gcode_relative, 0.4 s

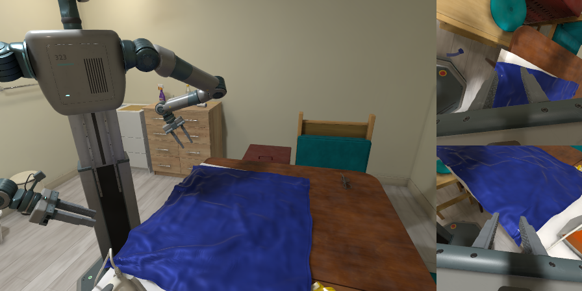R 369 -72 926, 4 79 -61, 100 -5 0, 45. L -163 470 910, 19 43 -88, 21 86 46, 50. Camera 1193 14 1446, -83 41 -36, 46 89 -4

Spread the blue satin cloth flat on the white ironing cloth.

T1 G91 G1 X32.6 Y20.2 Z-47.0 A-1.7 B0.4 C-10.0 S35.9
